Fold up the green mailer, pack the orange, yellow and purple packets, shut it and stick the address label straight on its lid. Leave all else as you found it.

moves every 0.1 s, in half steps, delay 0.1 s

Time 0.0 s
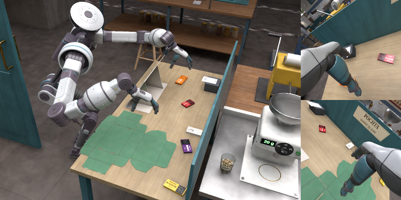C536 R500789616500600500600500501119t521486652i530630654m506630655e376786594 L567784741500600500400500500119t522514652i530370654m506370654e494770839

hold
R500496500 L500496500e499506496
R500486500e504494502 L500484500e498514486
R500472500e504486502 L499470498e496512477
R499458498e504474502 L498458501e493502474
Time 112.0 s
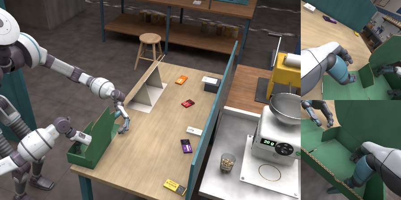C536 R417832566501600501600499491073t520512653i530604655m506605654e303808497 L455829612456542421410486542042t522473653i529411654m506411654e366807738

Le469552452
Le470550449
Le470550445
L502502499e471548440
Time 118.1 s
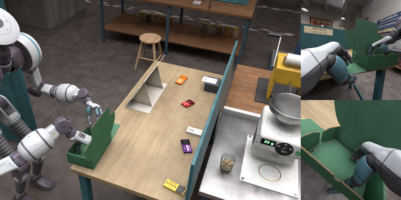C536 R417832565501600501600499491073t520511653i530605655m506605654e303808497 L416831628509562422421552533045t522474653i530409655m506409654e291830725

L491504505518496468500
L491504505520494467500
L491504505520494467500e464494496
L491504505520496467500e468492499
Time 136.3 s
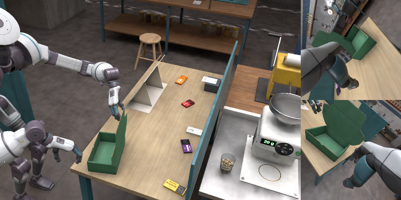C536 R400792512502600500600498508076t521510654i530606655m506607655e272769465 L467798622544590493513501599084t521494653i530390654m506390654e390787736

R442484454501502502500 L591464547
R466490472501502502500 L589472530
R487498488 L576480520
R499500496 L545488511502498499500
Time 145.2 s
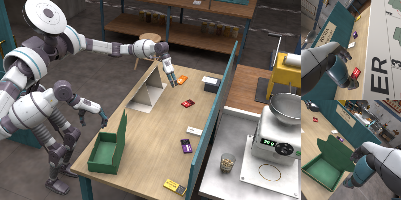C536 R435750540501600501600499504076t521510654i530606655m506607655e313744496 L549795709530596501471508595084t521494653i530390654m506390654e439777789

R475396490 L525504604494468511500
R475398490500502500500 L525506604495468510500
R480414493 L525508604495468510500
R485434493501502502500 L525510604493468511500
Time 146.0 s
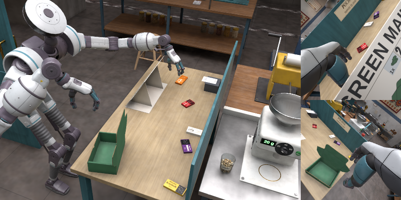C536 R429722537501600501600499502076t521510654i530606655m506607655e322738495 L559800755511599501429507570084t521494653i530390654m506390654e430769802

L518538598495474510500
L517544596497474510500
L515544584497476508500
L510538567498480505500
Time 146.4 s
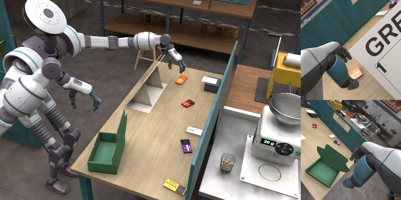C536 R429722537501600501600499502076t521510654i530606655m506607655e322738495 L562808772504600499418504558084t521494653i530390654m506390654e429769802

L506524538
L503510514501496502500
hold
hold
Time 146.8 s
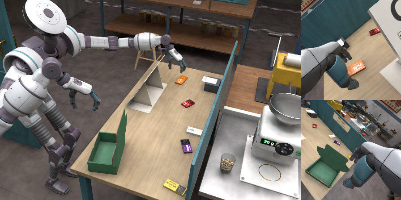C536 R429722537500600501600499502076t521510654i530606655m506607655e322738495 L563812779502600498414503552084t521494653i530390654m506390654e429769802

hold
hold
R498500501
R498500501
hold
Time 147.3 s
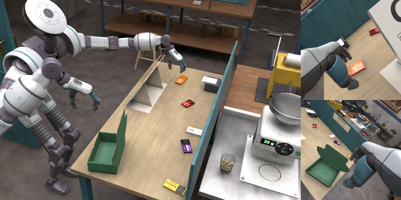C536 R429722537500600501600500502076t521510654i530606655m506607655e322738495 L563812779502600498414502552084t521494653i530390654m506390654e429769802

hold
L518512502i500501500
L536528504
L552542506500498500500
L557546508
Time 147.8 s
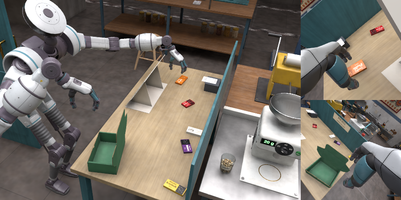C536 R428722538501600501600499502076t521510654i530606655m506607655e322738495 L567816779502600498414502552084t521494653i530390654m506390654e435771796

L556548507
L549550505
L531554503
L516554502501498497500t500497500i500503500m500502500
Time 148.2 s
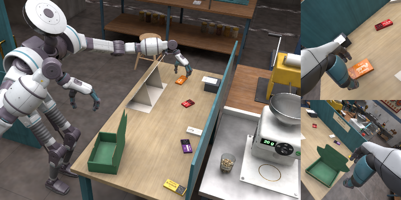C536 R429722537500600501600500502076t521510654i530606655m506607655e322738495 L578826780501600498414502551084t521494653i530390654m506390654e446773785

L506546504t500494500i500507500m500505500
L503534501t500491500i500509500m500508500
L501518502502500499500t500489500i500510500m500510500
L500508500t500489500i500511500m500511500
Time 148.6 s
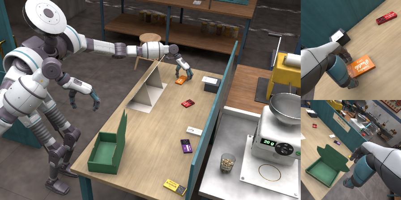C536 R429722538500600501600500502076t521510654i530606655m506607655e322738495 L579834781502600498414503551073t521489653i530397654m506395654e446775782

Lt500489500i500511500m500511500
Lt500503500i500511500m500511500
L500504500t500502500i499500500m500503500
Lt501494500i499501500m500499500
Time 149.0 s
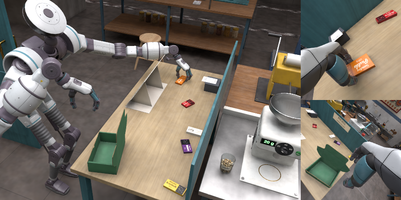C536 R428722537500600501600499502076t521510654i530606655m506607655e322738495 L579835781502600499414502551055t521482653i530408655m506407655e446775782

Lt501486499i500502499m500498499
Lt501483498i500507499m500501499
Lt501486498i500508498m500503499
Lt501485498i500511498m500506499
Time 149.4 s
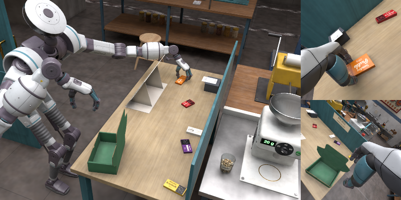C536 R428722537500600501600499502076t521510654i530606655m506607655e322738495 L579835781502600499414502551053t521480653i530408654m506407654e446775782

L502502499
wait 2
Le499492509
Le498480518
Le497470525
L499502498e498468524
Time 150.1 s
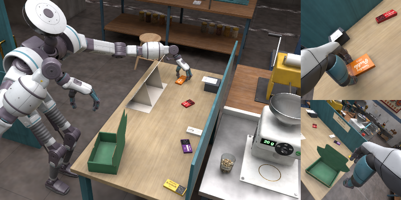C536 R428722537500600501600500502076t521510654i530606655m506607655e322738495 L579835781502600499414502551053t521481653i530408654m506407654e446773784

L499504498e500468523
Le501470519
Le503470518
Le502470516
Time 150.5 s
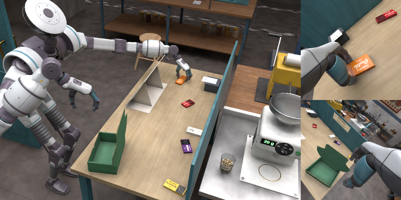C536 R428722537500600501600500502076t521510654i530606655m506607655e322738495 L579835781502600500414502551053t521480653i530408654m506407654e446766788

Le503470514
L500506500e502472512
L500506500498500501500e503474507
Le503472507
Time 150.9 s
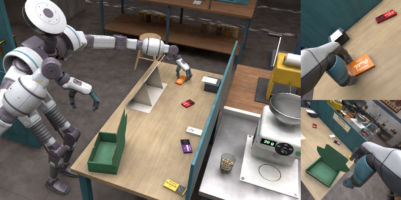C536 R428722537501600501600499502076t521510654i530606655m506607655e322738495 L579834781502600500414502551052t521480653i530408654m506407654e447758791

L499506498e504472509
Re497494499 Le503472507
Le504474505
L498508501e505476502
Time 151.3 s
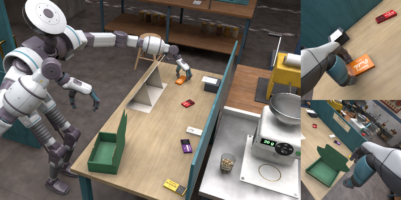C536 R428722537500600501600500502076t521510654i530606655m506607655e322738495 L579834781502600499414502550052t520480653i530408654m506407654e448754793

Le505476502
Le505476502
L499510498e507478502
Le506478500
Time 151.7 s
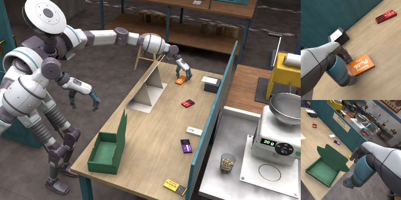C536 R428722537500600501600500502076t521510654i530606655m506607655e321737495 L579834781502600499414502550052t520480653i530408654m506407654e449748793

Lt503485498e504478499
hold
L497510499e504492500
hold
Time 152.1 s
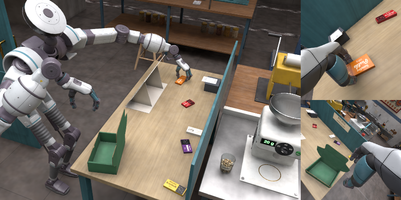C536 R428722537501600501600499502076t521510654i530606655m506607655e322737495 L579834781502600499414502550052t520480653i530408654m506407654e451744793

hold
L499510498
hold
L499504498
L501488497
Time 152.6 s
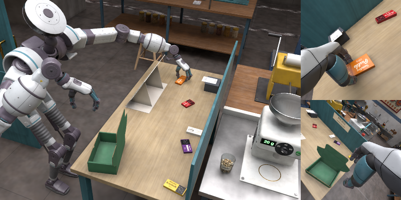C536 R428722537501600501600499502076t521510654i530606655m506607655e322737495 L579834781502600499414502551052t520480653i530408654m506407654e451743793

L505462496
L509430496
L506406493
R497500499 L501396485
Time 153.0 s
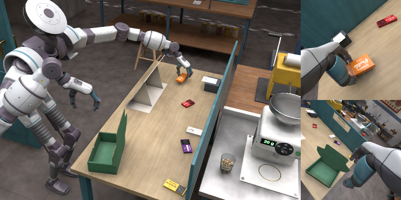C536 R429722538500600501600500502076t521510654i530606655m506607655e322737495 L580822780502600499414502551052t522480653i530408654m506407654e449738796

L496394472e485450523
L490398457498500501500
L482404443
L476414432
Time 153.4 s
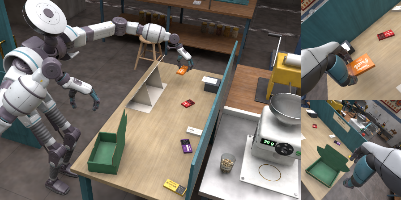C536 R429722538500600501600500502076t521510654i530606655m506607655e322737495 L578801772502600499414503551052t522480653i530408654m506407654e445729801

L471420423
L467426418
L464430415e484474515
L461436414e487476511
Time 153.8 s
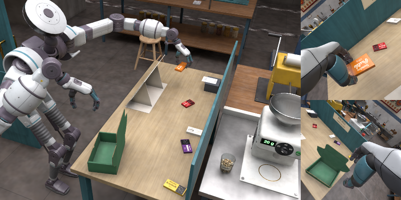C536 R428722538500600501600500502076t521510654i530606655m506607655e322737495 L573787758503600499414503550052t522480653i530408654m506407654e442725804

L460440412e488480509
L457442409
L454448408501500502500
L452450409
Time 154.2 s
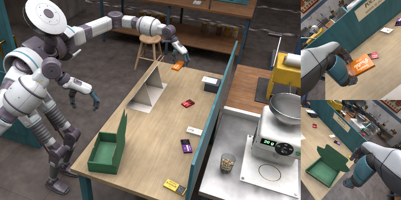C536 R429722538500600501600500502076t521510654i530606655m506607655e322738495 L564775739503600499414503550052t522480653i530408654m506407654e439721806

L450454408
L448456408498498501500
L447458407e508486493
L445460407e513482489
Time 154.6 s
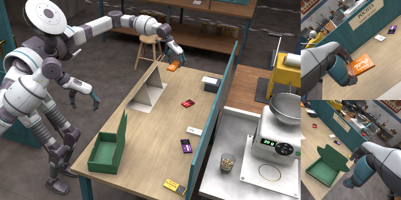C536 R429722538500600501600500502076t521510654i530606655m506607655e322738495 L554766720503600499413503549052t522480653i530408654m506407654e440719806

L443464406e516484485
L440470409501498502500e518488485
L440468409e521486481
L437474408e524486478
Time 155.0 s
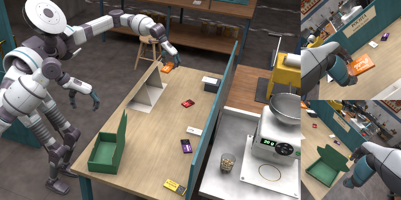C536 R429722538500600501600500502076t521510654i530606655m506607655e322737495 L540758699503600499413503548052t522480653i530408654m506407654e444715802

L435476409e525484476
L432478410500498500500e526484473
L430480411t500485498i499510499m501505499e529484470
L428486412498498501500e531484465
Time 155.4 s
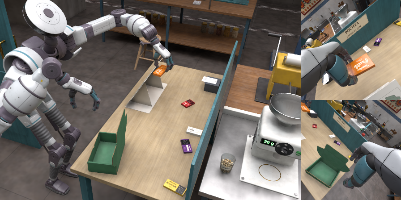C536 R429722538500600501600500502076t521510654i530606655m506607655e322737495 L528753683503600499412503548052t522480653i530408654m506407654e448713798

L429490414499498503500e534484461
L425496415501498502500e537484456
L423500416500496500500e539484451
L421504417e540484446
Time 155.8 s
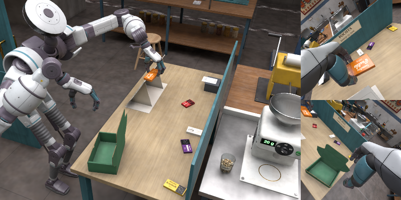C536 R429722538500600501600500502076t521510654i530606655m506607655e322737495 L513752665503600499411503546052t521480653i529408655m506407654e455710790

L422506418499498503500e540482442
L421514421501496502500e544488436
L419520422500496500500e544488430
L420526424500496500500e544490425
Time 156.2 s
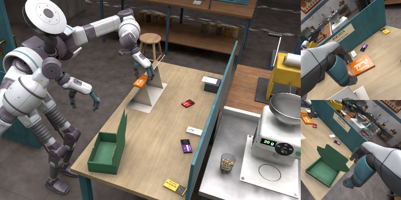C536 R428722538500600501600500502076t521510654i530606655m506607655e322737495 L497754648502600499410503543052t521480653i529408655m506407654e463706779

L420530425501494502500e546490418
L423536427499494503500e542494409
L425544426500494500500
L429550426500494500500
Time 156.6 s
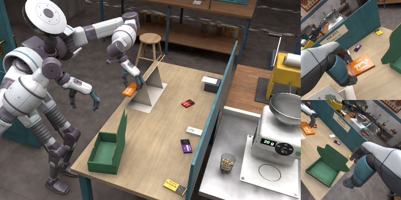C536 R428722538500600501600500502076t521510654i530606655m506607655e322737495 L478762631502600499408503539052t521480653i529408655m506407654e474705757

L431554426500494500500e539514389
Re500500500 L437556425500492500500e532516383
L443558423500492500500e528518378
R500502500500500500500 L447564422501492502500e523532376
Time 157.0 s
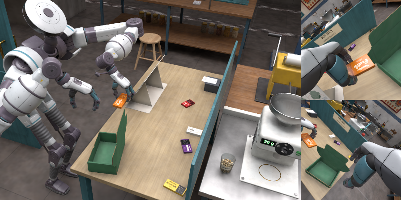C536 R429722538500600501600500502076t521510654i530606655m506607655e322737495 L466772617503600499406503535052t521480653i529408655m506407654e480707739

L453560417500492500500e517534376
L455566416500492500500e511542376
L461564414500494500500e501542378
L467562412498494501500e495544386
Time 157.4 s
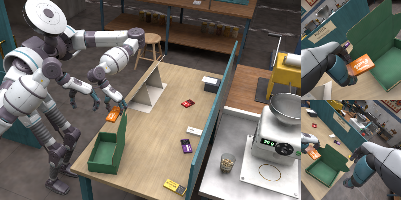C536 R429722537500600500600500502076t521510654i530606655m506607655e322738495 L456786600502600500404502529052t521480653i529408655m506407654e484714713

L471560408497492499500e490544388
L476562409499492498500e484546391
L479558405499494498500e477544393
L482560406498494501500e473544401
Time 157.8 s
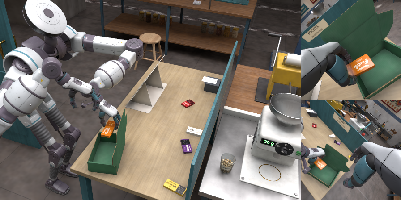C536 R429722537500600500600500502076t521510654i530606655m506607655e322738495 L450800579502600500403502523052t521480653i529408655m506407654e481726683

L487564415498494501500e472544414
L497574437e477546440
L506584459497498499500e481550462
L509594484e487554483
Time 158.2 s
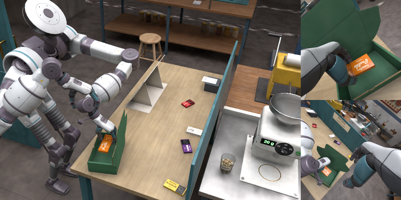C536 R428722537500600501600500502076t521510654i530606655m506607655e322738495 L448813565502600500402502520052t521480653i529408655m506407654e476732671

L507588497e489552493
L505578502e494544500
L503562503t500491499i500506499m500503499e494536500
L503542501t500499500i500501500m500501500e496524500
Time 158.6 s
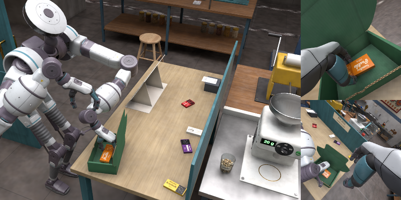C536 R429722538500600501600500502076t521510654i530606655m506607655e322738495 L449831564502600500402502520053t521480653i529408655m506407654e474744668

L501524502500498500500t500501500i500499500m500499500
hold
L501516502t501501500i500499500m500499500
Lt501502500m500499500
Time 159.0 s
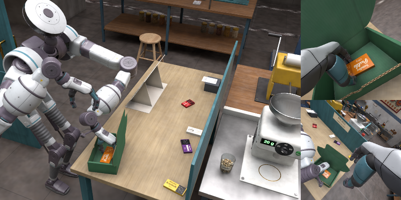C536 R428722538500600501600500502076t521510654i530606655m506607655e322738495 L449833564502600499402502519055t521480653i530405655m506405654e473746668

Lt501506501i500496500m500496500
Lt501510501i500490500m500491500
Lt502513501i500489500m500489500
Lt502514501i500495500m500488500
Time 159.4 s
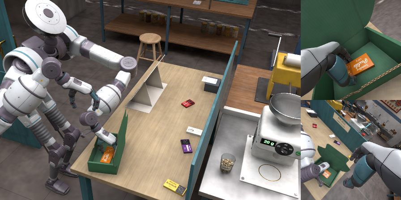C536 R428722538500600501600500502076t521510654i530606655m506607655e322738495 L449833564501600499402501519062t520481652i530396655m506401655e473746668

L501514502t502516501
Lt502516500m499491499
Lt502514500i500501500
Lt502512500
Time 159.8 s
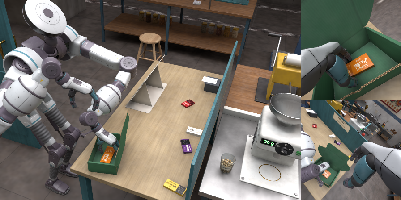C536 R428722538500600501600500502076t521510654i530606655m506607655e322738495 L449833564501600499402501519074t521489653i530396655m506395654e473746668

Lt501506500m500496500
L503502503t500497500m500499500
L503474503t500488500i500505500m500502500
L503438501t500483500i500508500m500505500e508460503
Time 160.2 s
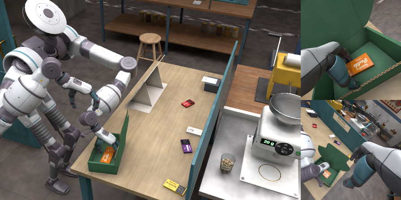C536 R428722538500600501600500502076t521510654i530606655m506607655e322738495 L449833564501600500402501519077t522492653i530396655m506394654e473746668

L500404500t500485499i500508499m500506499e510442503
L494396507499502498500t499504500i500496500m500500501e512438508
L488406524m500498500e514446520
L489420545502504499500e519452538
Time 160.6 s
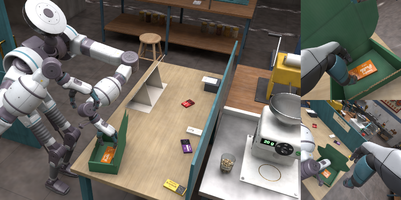C536 R428722538500600501600500502076t521510654i530606655m506607655e322737495 L449814565503600499402503520062t522481653i530400655m506398655e475736670

L495440572503508501500t500504500m500499500e525460565
L501454594501510502500e526464586
L507458602501510502500e529464604
L509458603501512502500e522464609
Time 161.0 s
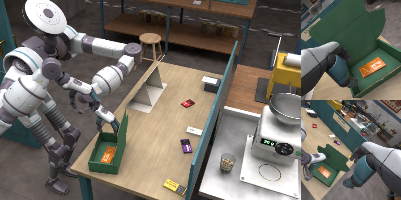C536 R429722537500600501600499502076t521510654i530606655m506607655e322738495 L448802580503600499403503525071t521488653i530396655m506396655e480727682

L514462604503512501500e519466617
L521460601503514501500e511466624
L530462600503514501500e506466635
L537462597501516502500e496462643
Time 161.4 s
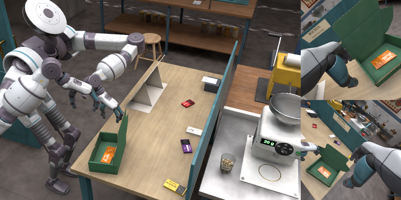C536 R429722537501600501600499502076t521510654i530606655m506607655e322738495 L451793601503600499406503534071t521488653i530396655m506396655e484720705

L544466594501516504500
L552464592501518502500
L558468589503518501500e466478652
L559470589503516501500e457478647
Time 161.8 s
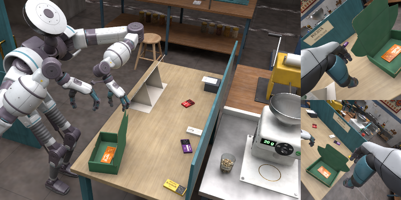C536 R429722538501600501600499502076t521510654i530606655m506607655e322738495 L461786621502600499411502546071t521488653i530396655m506396655e482714736

L562470585501514502500e449486637
L561476586501514502500e444496633
L564472585500514500500e437492627
L565474587500514500500
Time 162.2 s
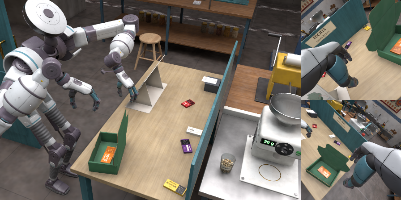C536 R429722537501600501600499502076t521510654i530606655m506607655e322738495 L474780638501600500417501555071t521488653i530396655m506396655e472712765

L564478585501514502500
L564478578501514502500
L560480567501512502500e446500572
L545486551500508500500
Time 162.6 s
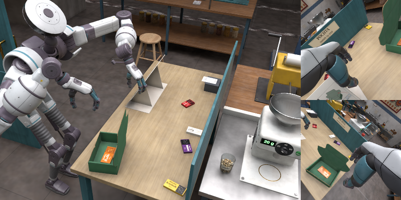C536 R429722538501600501600499502076t521510654i530606655m506607655e322738495 L489775657500600500423500564071t521488653i530396655m506396655e455712790

L525492527500504500500
hold
hold
L499500498
